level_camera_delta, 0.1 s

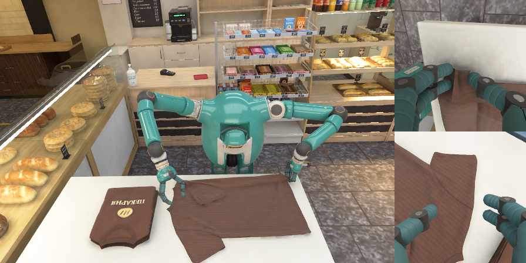R -144 882 839, 34 81 -47, -80 -2 -60, 59, tips 0 -39 145, 12 38 146, -12 38 147. L 469 1050 1116, -12 98 17, -6 16 -99, 19, tips 0 18 145, 12 -18 147, -12 -19 147. Base. Camera 1910, -3 54 84, 100 5 0

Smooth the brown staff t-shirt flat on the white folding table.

R500500500500500500501t500499500i500500500m500500500 L500502501501500500492t500496500i500505500m500505500 B500500500
